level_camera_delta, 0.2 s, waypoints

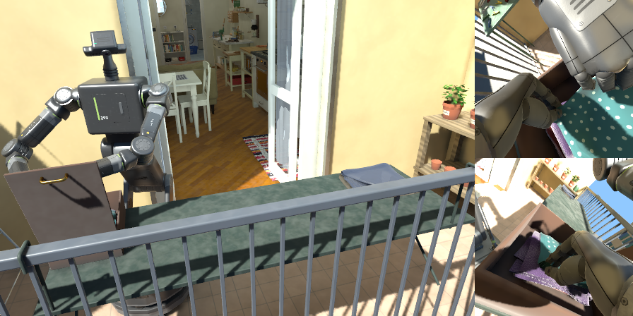R -723 778 1207, 25 97 7, 93 -26 26, 1, tips 16 36 125, 22 53 127, 4 51 126, -13 48 122, -28 49 109. L -689 776 1085, 30 95 8, 92 -31 25, 0, tips 15 -36 124, 20 -49 125, 6 -48 126, -12 -47 122, -28 -49 109. Base. Camera 1623, -2 42 91, 100 4 0

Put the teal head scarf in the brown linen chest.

R499506500500500500499t502531486i496479491m501491495r500500500 L499504499500500501500t504472488i499517492m499509495r500499500l500500500 B500500500
